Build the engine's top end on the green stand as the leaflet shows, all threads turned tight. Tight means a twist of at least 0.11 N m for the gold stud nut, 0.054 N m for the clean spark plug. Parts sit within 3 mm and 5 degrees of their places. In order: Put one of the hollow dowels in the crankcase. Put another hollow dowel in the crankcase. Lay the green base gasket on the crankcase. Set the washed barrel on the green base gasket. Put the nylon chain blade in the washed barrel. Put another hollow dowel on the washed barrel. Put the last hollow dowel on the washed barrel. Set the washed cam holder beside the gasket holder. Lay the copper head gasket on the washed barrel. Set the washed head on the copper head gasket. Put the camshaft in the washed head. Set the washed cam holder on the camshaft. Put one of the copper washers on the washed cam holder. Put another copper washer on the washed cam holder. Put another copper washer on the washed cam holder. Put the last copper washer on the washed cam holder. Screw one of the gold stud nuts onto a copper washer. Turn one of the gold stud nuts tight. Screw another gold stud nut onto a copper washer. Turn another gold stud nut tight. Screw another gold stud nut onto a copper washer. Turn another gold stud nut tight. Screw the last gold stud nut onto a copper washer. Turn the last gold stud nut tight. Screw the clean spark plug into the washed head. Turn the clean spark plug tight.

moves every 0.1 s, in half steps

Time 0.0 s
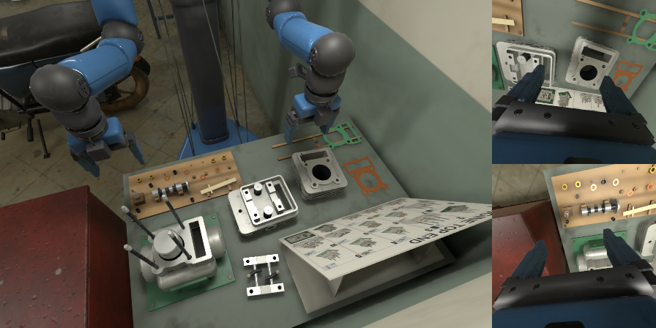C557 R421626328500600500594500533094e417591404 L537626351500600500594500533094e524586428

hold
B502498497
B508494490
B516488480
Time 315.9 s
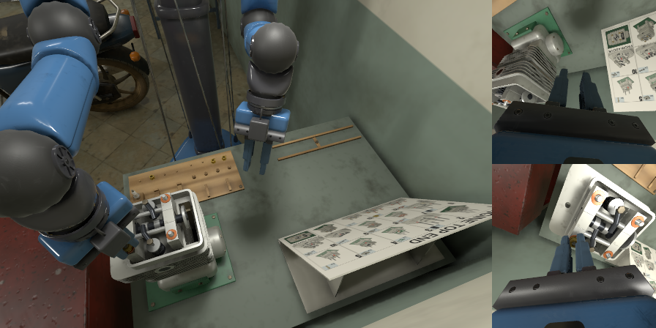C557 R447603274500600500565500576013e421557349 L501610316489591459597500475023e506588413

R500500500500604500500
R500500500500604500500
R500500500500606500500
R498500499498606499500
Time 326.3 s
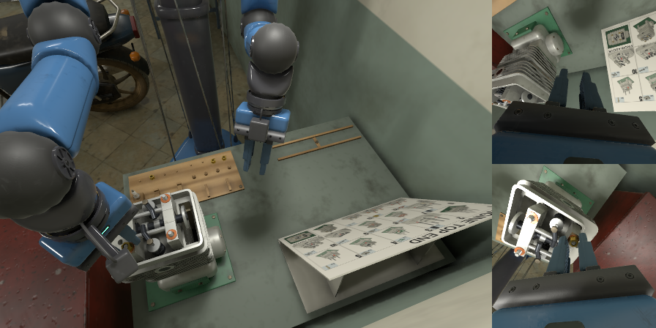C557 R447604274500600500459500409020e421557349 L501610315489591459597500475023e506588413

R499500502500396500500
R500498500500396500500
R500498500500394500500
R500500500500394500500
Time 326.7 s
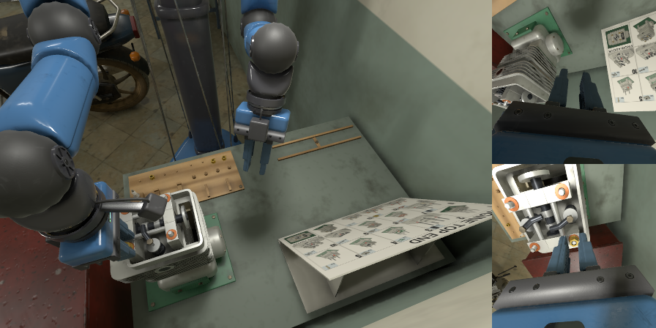C557 R447603274500600500538499407020e421557349 L501610315489591459597500475023e506588413

R500500500500396500500
R500500500500396500500
R500498500500396500500
R499498502500394500500
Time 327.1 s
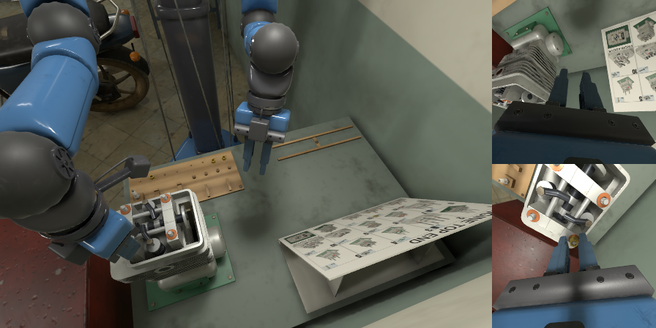C557 R447603274500600500593499463020e421557349 L501610315489591459597500475023e506588413

R499500502499394502500
R500500500499396502500
R502500501502396501500
R500498500502396501500
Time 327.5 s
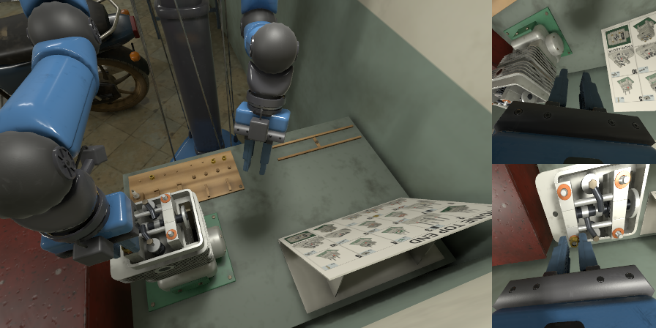C557 R447604274500600500591500541020e421557349 L501610315489591459597500475023e506588413

R500498500500394500500
R500500500500396500500
R499500502500396500500
R499498502500394500500
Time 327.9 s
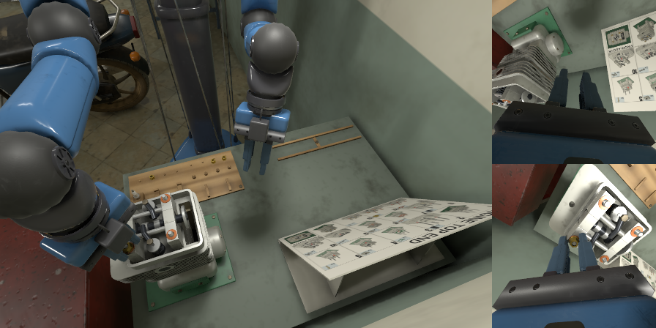C557 R447604274500600500533500594020e421557349 L501610315489591459597500475023e506588413

R500500500500394500500
R500500500500396500500
R500498500500396500500
R500498500500396500500
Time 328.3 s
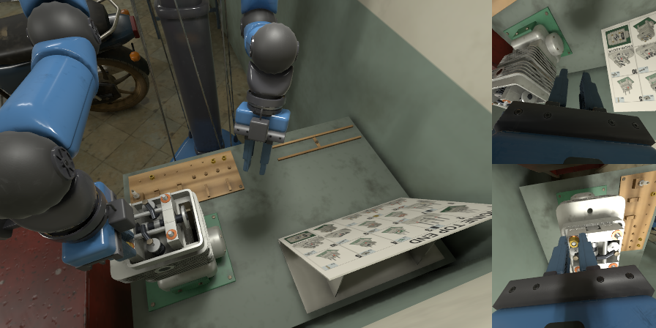C557 R447603274500600500455500589020e421557349 L501610315489591459597500475023e506588413

R500500500500396500500
R499500502500402500500
R499500502499440502500
R500500500500480500500
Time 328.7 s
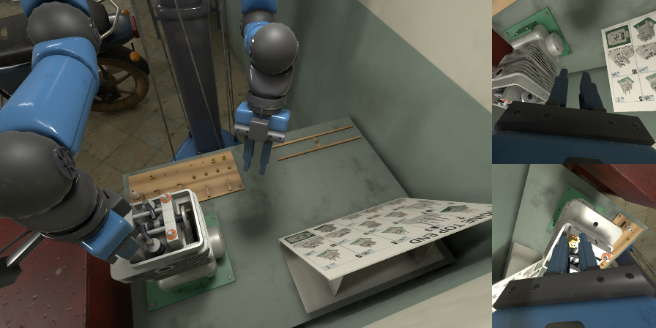C557 R447604274500600500414500551020e421557349 L501610315489591459597500475023e506588413

hold
R500498500
hold
hold
R500500500500500500489
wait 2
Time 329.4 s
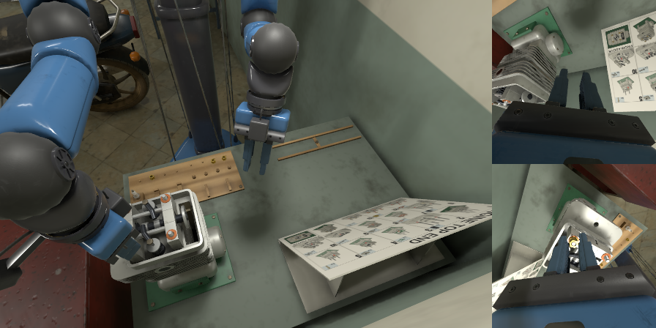C557 R447604274500600500414500551020e421557349 L501610315489591459597500475023e506588413

hold
R499498502
hold
R499498502500524500495
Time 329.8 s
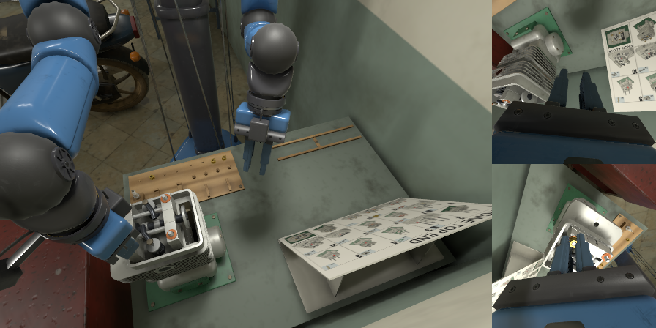C557 R447604274500600500415500553013e421557349 L501610315489591459597500475023e506588413

R499498502500566500500
R499498502500594500500
R499498502500602500500
R499498502500604500500
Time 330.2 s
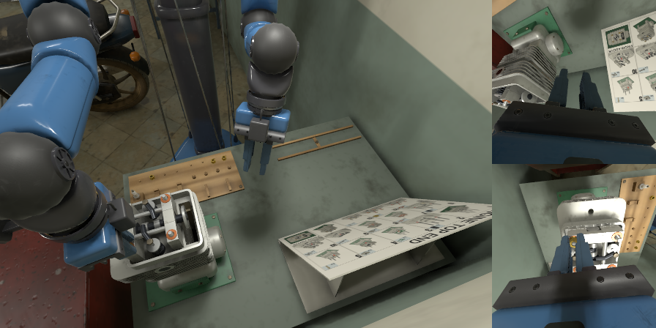C557 R447604274500600500470500595013e421557349 L501610315489591459597500475023e506588413

R499498502500604500500
R500498500500604500500
R500498500500602500500
R500498500500602500500
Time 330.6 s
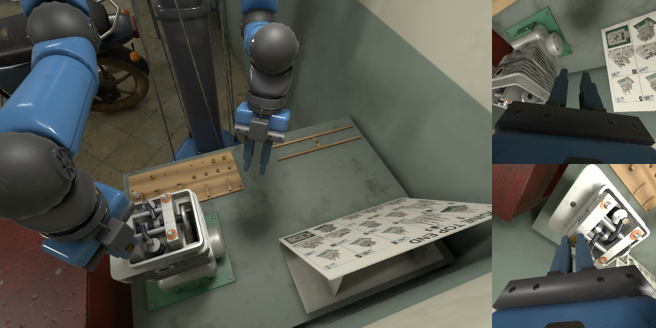C557 R447604274500600500547500589013e421557349 L501610315489591459597500475023e506588413

R500498500500604500500
R500498500500604500500
R500498500500604500500
R500500500500604500500
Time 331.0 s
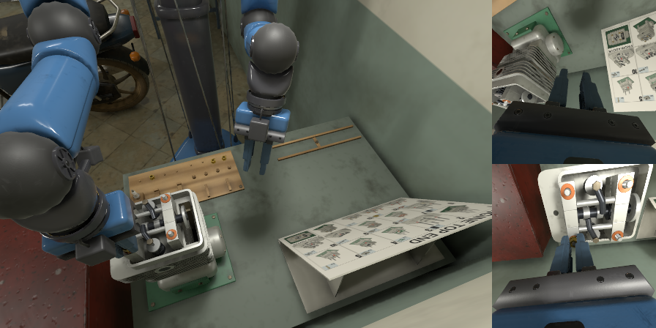C557 R448604274500600500596500528013e421557349 L501610315489591459597500475023e506588413

R500500500500604500500
R498500499500604500500
R498500499500604500500
R498500499500604500500
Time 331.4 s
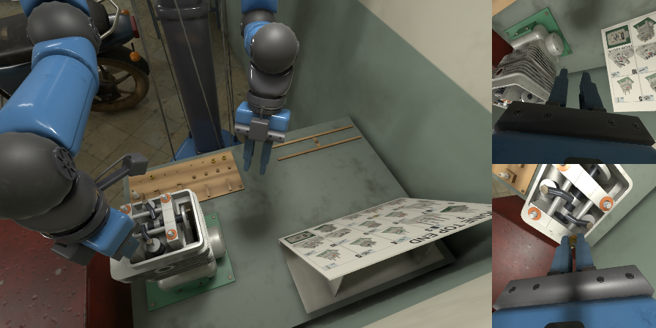C557 R448604274500600500587500451013e421557349 L502610316489591459597500475023e506588413

R498500499500604500500
R498500499500602500500
R498500499499602502500
R498500499499604502500
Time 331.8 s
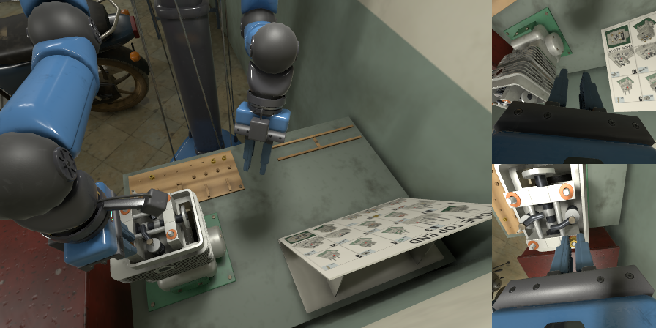C557 R448604274500600500527500404013e421557349 L502610316489591459597500475023e506588413

R498500499498604499500
R497500501498604499500
R497500501500604500500
R497500501500604500500
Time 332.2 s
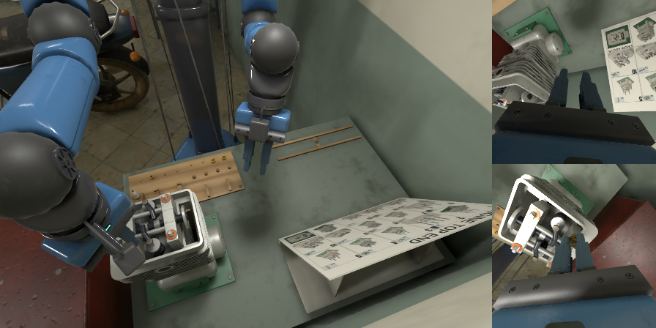C557 R448604274500600500450500413013e421557349 L502610315489591459597500475023e506588413

R497500501500604500500
R499500502500582500500
R500500500499540502500
hold
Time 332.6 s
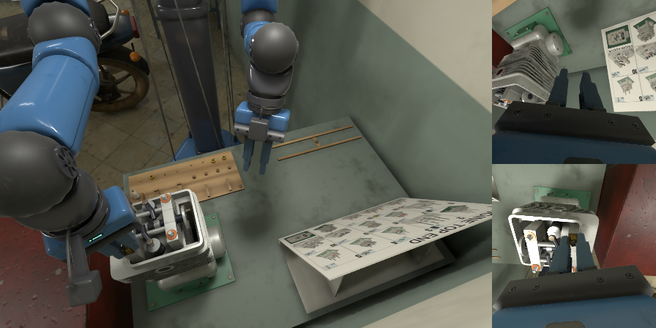C557 R447604274500600500416499445014e421557349 L501610316489591459597500475023e506588413

hold
R501500498500500500510
R501500498500500500506
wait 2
R500500500500494500500
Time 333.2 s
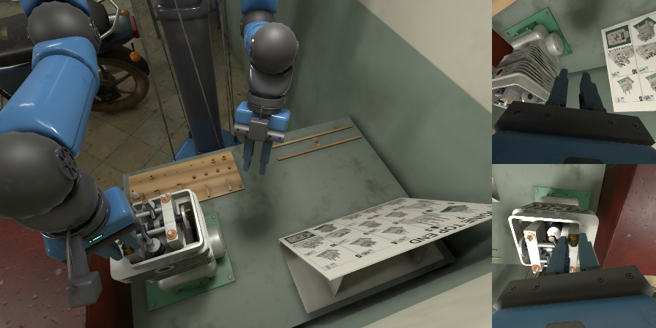C557 R447604274500600500416499445020e421557349 L501610315489591459597500475023e506588413

R500496500500456500500
R499494502500416500500
R499494502500400500500
R499496502500396500500
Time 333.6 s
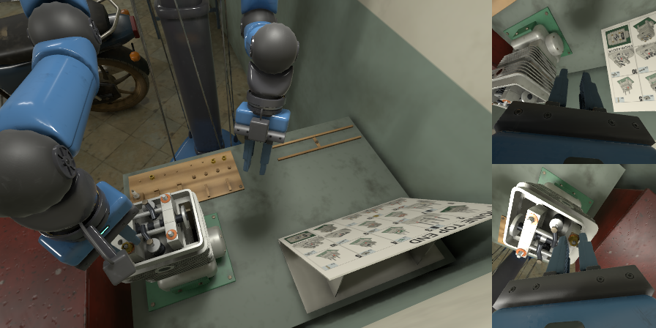C557 R447603274500600499455499411020e421557349 L501610315489591459597500475023e506588413

R500496500500396500500
R500496500500396500500
R500494500502396501500
R500496500502396501500
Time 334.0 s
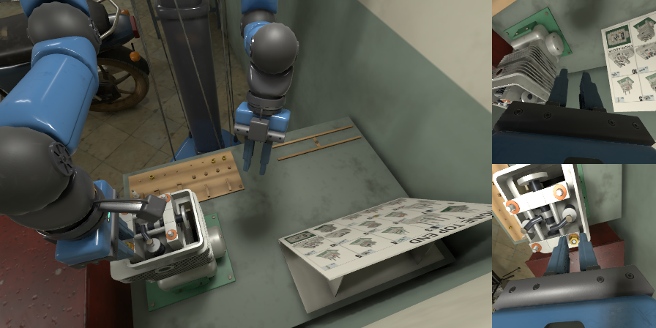C557 R447602274500600500533500406020e421557349 L501610315489591459597500475023e506588413

R500496500500396500500
R499494502500396500500
R499494502500396500500
R500496500500396500500
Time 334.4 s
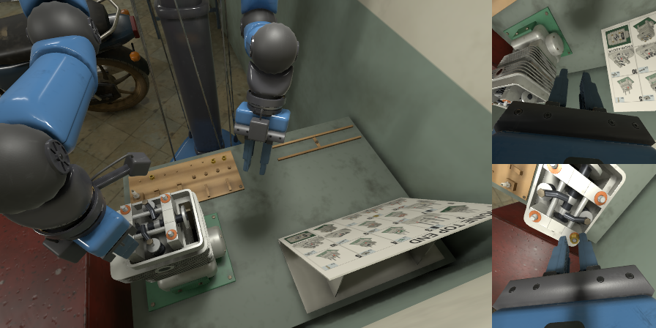C557 R447601274500600500586500449020e421557349 L501610315489591459597500475023e506588413

R500496500500396500500
R500494500500404500500
R500496500500440500500
hold
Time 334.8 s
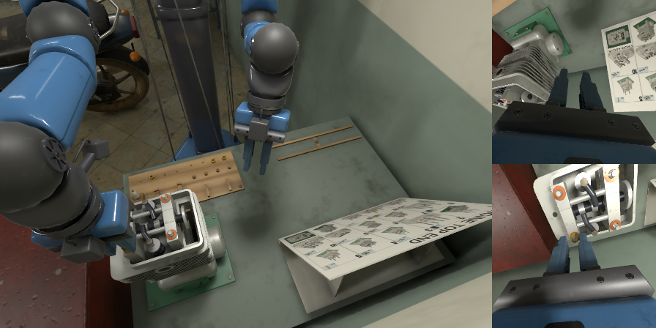C557 R447601274500600499598500520020e421557348 L501610315489591459597500475023e506588413

hold
hold
R497488501 L494512510503498499497
R488476504500498500500 L486528524505498498500
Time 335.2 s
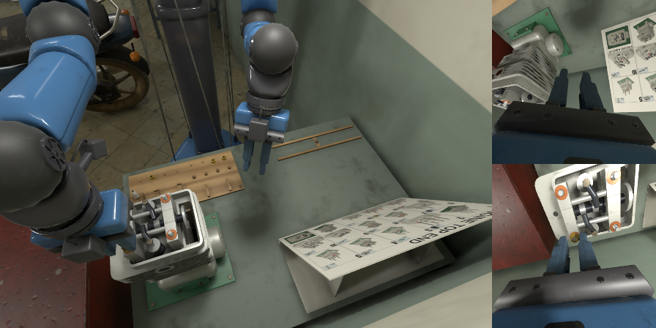C557 R447600274500600500597500523020e421557348 L501611316489591459597500475023e505588414

R467480508500492500500 L475550541510498497500
R444492516496490498500 L463568558514496497500
R428506529488488493500 L457574564516496498500
R422518544480484490500 L455576568516496498500
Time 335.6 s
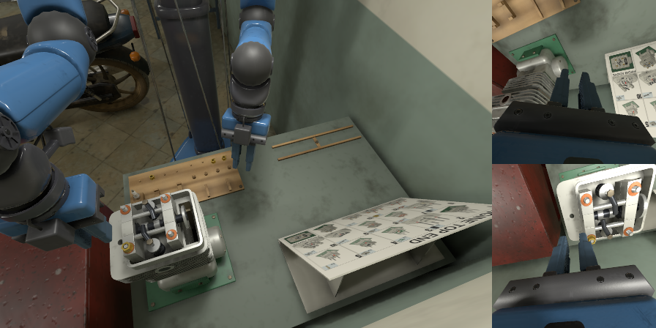C557 R436598277503600495595499530020e415564354 L494625327492595469597501478020e505589423

R424524553476484490500 L457578569517494496500
R429526558473486491500 L457578569517494496500
R431528558475486492500 L458578567516496498500
R434530557478484491500 L458578567516496498500
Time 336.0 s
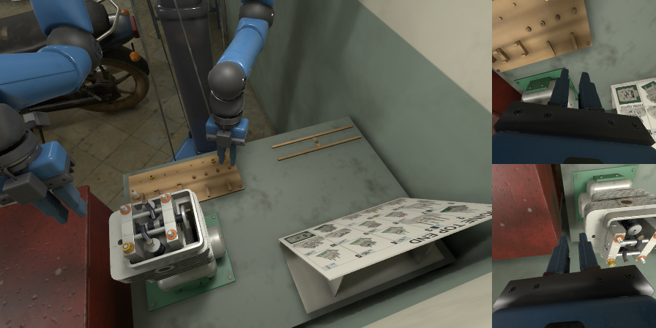C557 R419603289512597477591499542020e403580375 L484643343496598481598500482020e505589431

R435532554480484492500 L458578565516496498500
R439530549481486492500 L458578567519496497500
R454522538487490495500 L458574565518496499500
R473514524491494496500 L461570560516496498500
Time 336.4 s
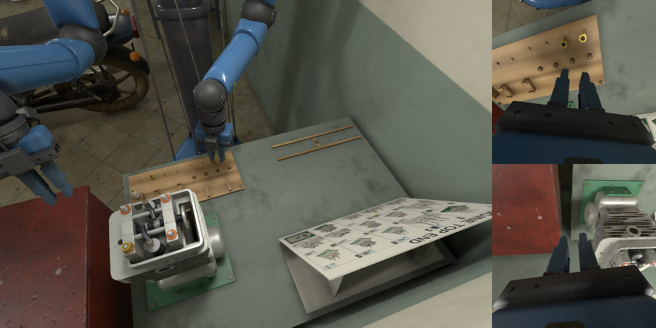C557 R407609300521592466586500551020e398587394 L474660357499600493599500485020e507589433

R487506510 L470554546512498498500
R497502503 L482534529506498500500
L492516514
L498504504502500501500
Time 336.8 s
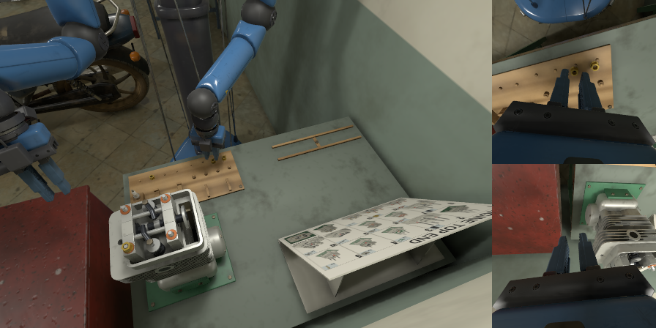C557 R405610301522591464585500552020e397587396 L469669365500600499599500487020e507589433

hold
hold
hold
L500500500500494500500
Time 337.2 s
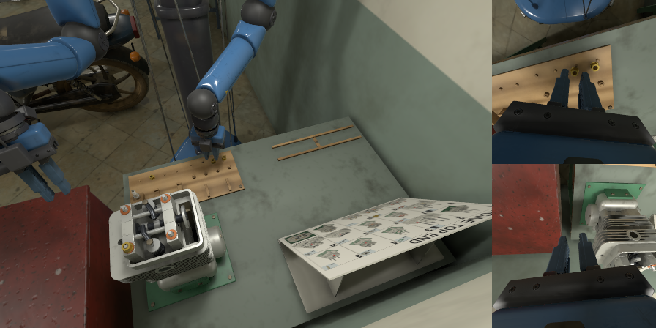C557 R405610301522591464585500552020e397587396 L469669365500600500599500487020e506589432

L500504500500488500500
L500506500500484500500
R500500500 L501508498500482500500
L501510498500480500500
